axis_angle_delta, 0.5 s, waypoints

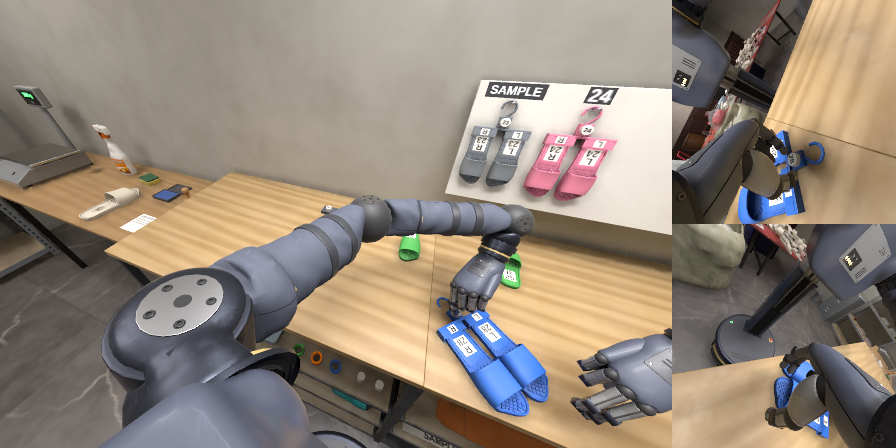R 500 -155 77, 3 10 -99, -94 33 0, 61, tips 15 8 124, 23 85 125, 6 85 125, -10 40 66, -21 39 60. L 522 75 42, -4 -22 -97, 99 -15 -1, 14, tips 16 -26 124, 15 -69 126, 7 -42 71, -10 -41 64, -22 -40 55. Base. Head 48 40. Camera 107 63 536, 51 57 -64, 74 -67 0

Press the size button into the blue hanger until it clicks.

right position: 0.0 0.0 0.0; gripper: 6.2; thumb: 0.0 0.0 0.0; index: 0.0 0.0 0.0; middle: 0.0 0.0 0.0; ring: 0.0 0.0 0.0; little: 0.0 0.0 0.0
left position: 1.3 -0.2 -0.5; rotation: 0.98 -0.20 0.00 10.9; gripper: 1.5; thumb: -0.1 0.1 0.1; index: 0.0 0.1 0.0; middle: 0.0 -0.1 0.2; ring: 0.0 0.0 0.2; little: 0.0 0.0 0.2
base: 0.0 0.0 0.0
head: -0.1 0.0
